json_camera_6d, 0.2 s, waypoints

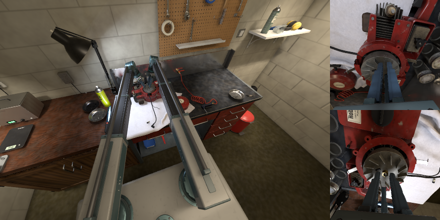R -151 -240 1084, -25 71 66, 46 68 -56, 22. L -200 -230 1071, 26 44 86, -60 -62 50, 9. Camera 857, 0 -63 -77
{"right": {"position": [-0.151, -0.240, 1.084], "rotation": [0.851, -0.166, 0.498, 0.463, 0.684, -0.564], "gripper": 0.022}, "left": {"position": [-0.200, -0.230, 1.071], "rotation": [-0.759, 0.642, -0.105, -0.598, -0.625, 0.502], "gripper": 0.009}}

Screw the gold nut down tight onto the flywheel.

{"right": {"position": [-0.151, -0.237, 1.087], "rotation": [0.851, -0.165, 0.498, 0.463, 0.684, -0.564], "gripper": 0.022}, "left": {"position": [-0.200, -0.227, 1.074], "rotation": [-0.759, 0.642, -0.105, -0.598, -0.625, 0.502], "gripper": 0.009}}
